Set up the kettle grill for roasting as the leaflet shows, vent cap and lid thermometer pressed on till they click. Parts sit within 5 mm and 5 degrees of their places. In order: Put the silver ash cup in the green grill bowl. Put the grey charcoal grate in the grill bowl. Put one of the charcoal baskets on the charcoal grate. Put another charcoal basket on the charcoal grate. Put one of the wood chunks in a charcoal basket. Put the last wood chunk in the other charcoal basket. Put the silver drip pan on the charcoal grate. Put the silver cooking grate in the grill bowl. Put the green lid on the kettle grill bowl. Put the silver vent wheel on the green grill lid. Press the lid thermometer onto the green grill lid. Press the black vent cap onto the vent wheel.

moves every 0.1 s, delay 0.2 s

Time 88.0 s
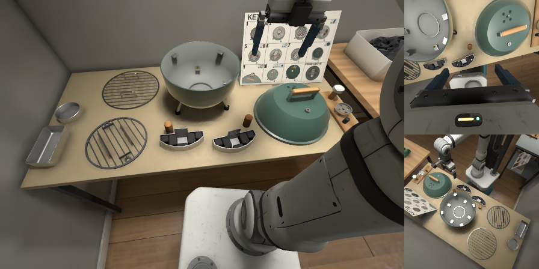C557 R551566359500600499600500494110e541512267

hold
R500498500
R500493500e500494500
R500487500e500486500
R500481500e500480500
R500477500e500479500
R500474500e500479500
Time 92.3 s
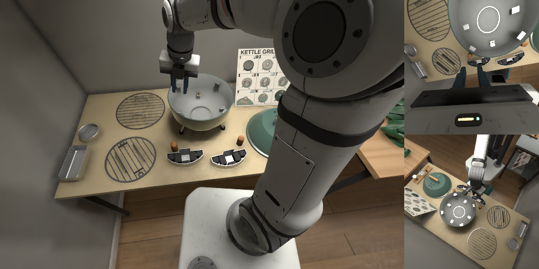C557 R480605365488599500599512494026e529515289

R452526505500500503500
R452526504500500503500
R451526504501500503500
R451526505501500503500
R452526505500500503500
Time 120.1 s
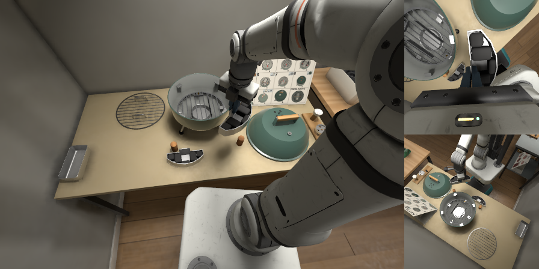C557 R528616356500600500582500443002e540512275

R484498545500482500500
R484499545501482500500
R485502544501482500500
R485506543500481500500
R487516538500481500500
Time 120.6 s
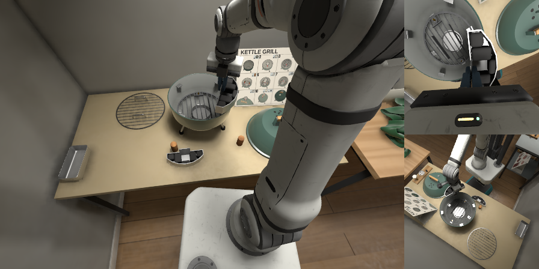C557 R519613380500600499597500475002e536517297

R490529529501482500500
R494539518501485500500
R497545507500490500500
R499542501500495500500
R500531499
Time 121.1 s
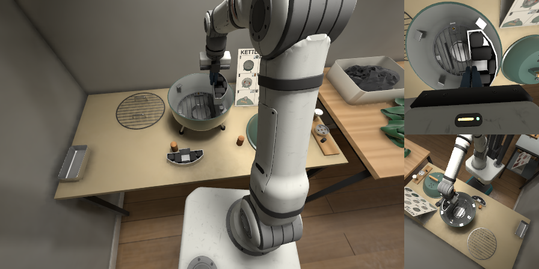C557 R513626398500600500600500508002e531526317

R501517498
hold
hold
R500498500
R500499500
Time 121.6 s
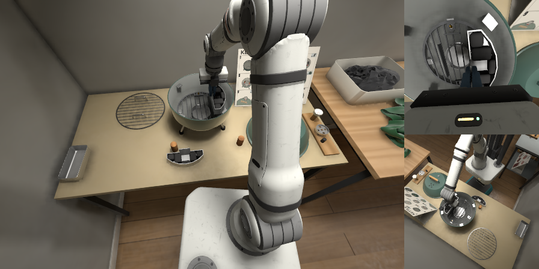C557 R513640399499600500599501513002e529530324

R500502500500500499500
R500507499500500498500
R500513499
R500519499
R500519500
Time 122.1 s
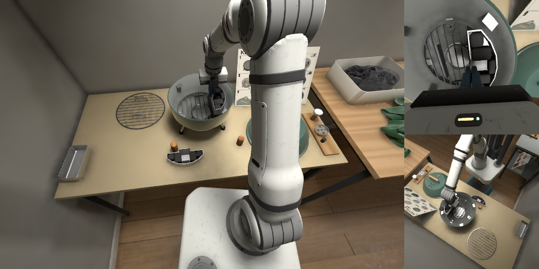C557 R513642399501600500599499513002e529530324

R500514500
R500509499
R500507499
R500506500
hold
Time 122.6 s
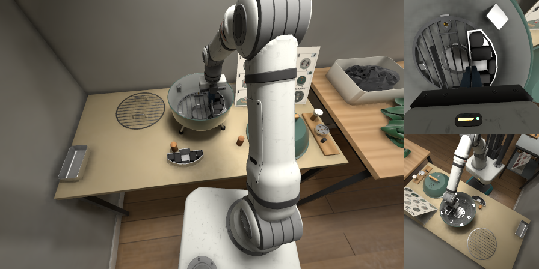C557 R512651399501600499599499513002e528533328

hold
hold
R500501500500500500511
hold
hold
hold
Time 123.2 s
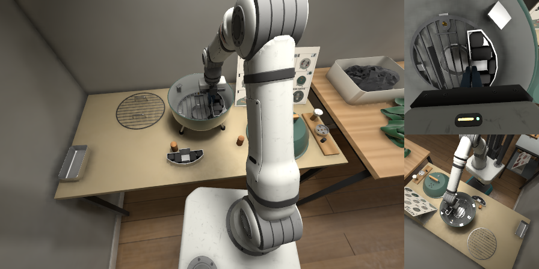C557 R512652399501600499599499513005e528534330

hold
hold
R500489500500500500540
R500476499500499500540
R498463495500497500540
R496457490500494500540
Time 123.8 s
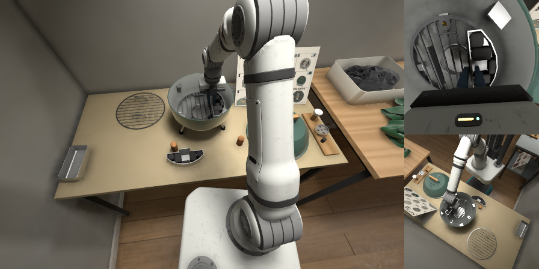C557 R512651399501600499599499513016e528534329

R492461483500489500540
R489471477500485500539
R487480473500482500500
R485487470500482500500
R484493468499482500500
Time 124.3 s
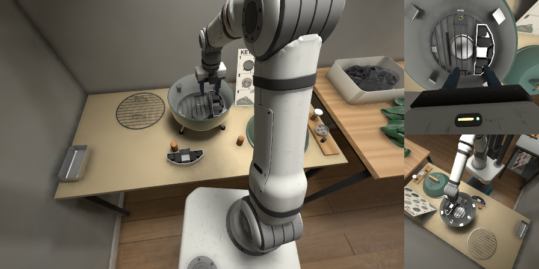C557 R509632392501600500596499528061e529525315

R484498467499482500500
R484500467500482500500
R484500466500482500500
R483499466500482500500
R483500467499482500500
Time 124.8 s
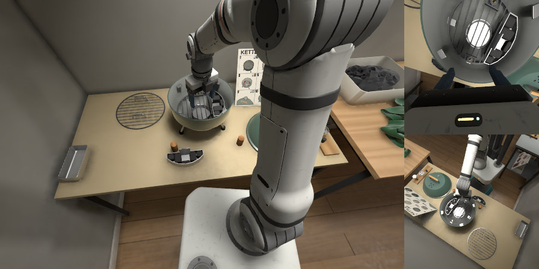C557 R501628374501600500581499559082e528519302

R484500467499482501500
R484500467499482501500
R484502467500482500500
R483505467500482500500
R484511469499482500500
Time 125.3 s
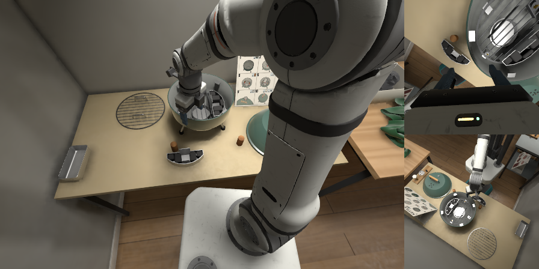C557 R492628356501600500556499583082e529515290

R487518472499482500500
R489526478500482501500
R492531484500481501500
R495534490499482500500
R497535495499482500500
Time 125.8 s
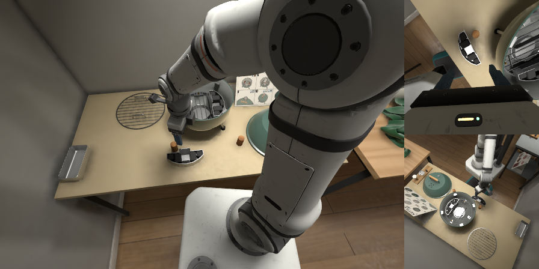C557 R484636340501600501524499597082e527515287

R499537498500482501500
R500536500500484501500
R500530500500491500500
R500522500500497500500
R500511499
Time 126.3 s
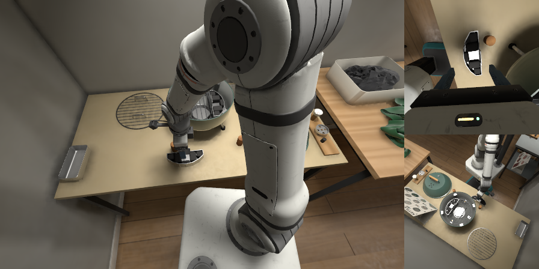C557 R483656338500600500490500600082e516520298

R501503500
R500500500
hold
R500501500
R500509500
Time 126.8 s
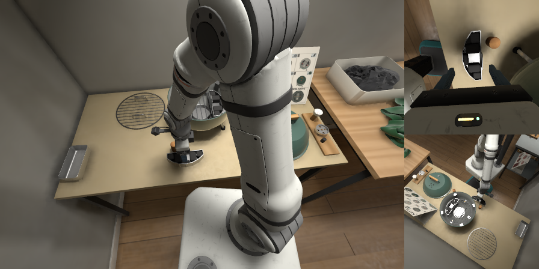C557 R483662338500600500488500599082e512523303

R500519500
R499525501500499501500
R500526501
R500526500
R500525500
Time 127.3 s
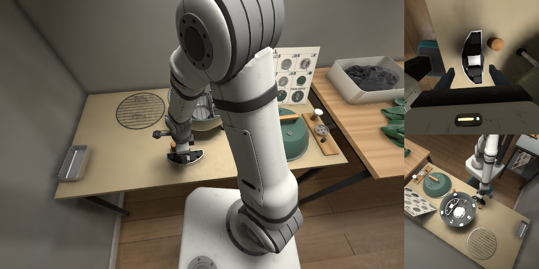C557 R483669338499600500487500599082e508526308

R500521500
R500516500
R500509499
hold
hold
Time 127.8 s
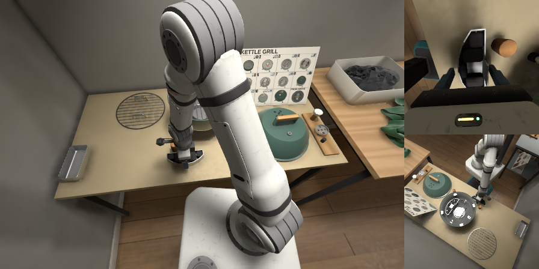C557 R483682338499600500487500599082e501534316

hold
R500500500500500500471
hold
hold
hold
hold
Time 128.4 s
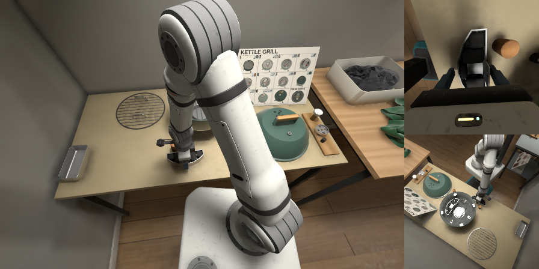C557 R483682338499600500487500599078e501535317

hold
R500498500
R500490500
R500478500
R500463500
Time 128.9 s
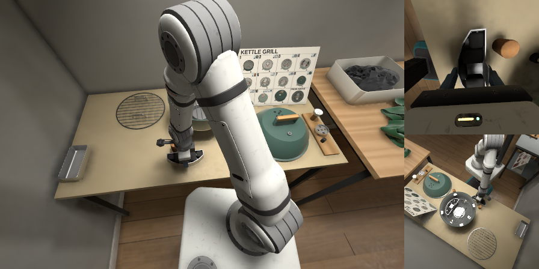C557 R483682337499600500487500599064e501535317

R500451500500502500500
R500449500500508500500
R500452500500514500500
R500455501500518500500
R500456501500519500500
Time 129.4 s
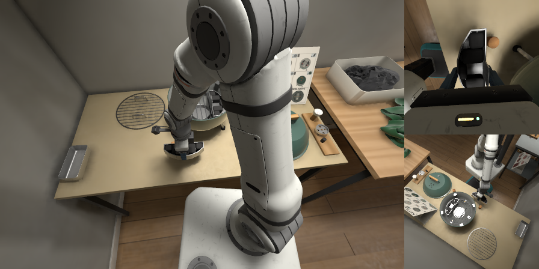C557 R483660338499600500495500600064e512523303

R500456500500519500500
R500457500500519499500
R500457501500519500500
R500458503500519500500
R499460510500519500500
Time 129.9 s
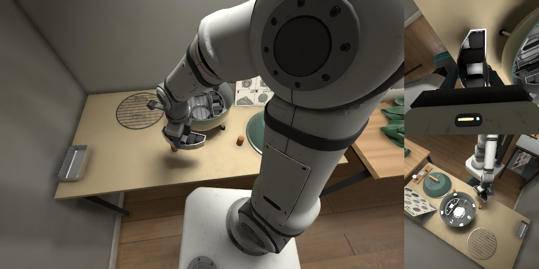C557 R483636338500600500531500595064e526515287

R498464519500519500500
R498474529500519500500
R498484537500519500500
R498493541500519500500
R498498543500519500500
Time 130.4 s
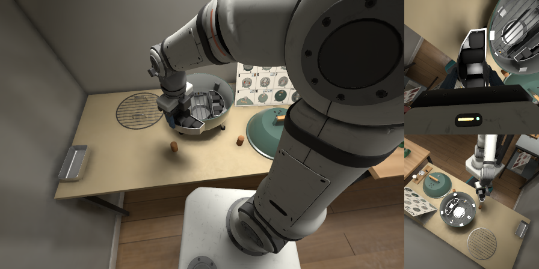C557 R482618348500600500563500578064e531513282

R498499543500519500500
R497499543501519500500
R497500542501519500500
R498500541500519500500
R498503541500519500500
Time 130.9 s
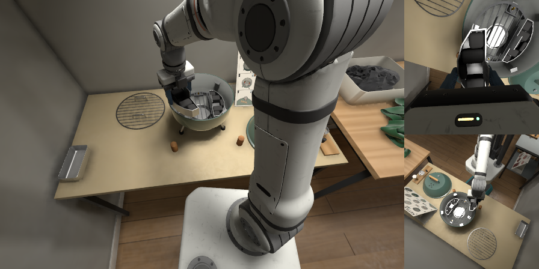C557 R481617371500600500587500550064e524518297

R498508540501519500500
R498520534501517500500
R498532527500514501500
R499543515500508501500
R500548506
